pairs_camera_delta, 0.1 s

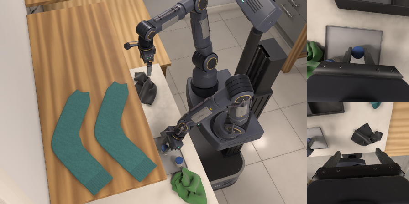R -39 -186 1567, -3 57 82, -30 -79 54, 110. L 56 231 1569, -42 61 67, -30 -79 54, 35. Base. Camera 1466, 3 -57 -82

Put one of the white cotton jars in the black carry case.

R: position x=+0 y=+0 z=+0 | L: position x=+0 y=-2 z=-2 rotation rx=+0.0 ry=+0.0 rz=-0.1 grip=-35 | base forward=+0 left=+0 turn_left=+0.0
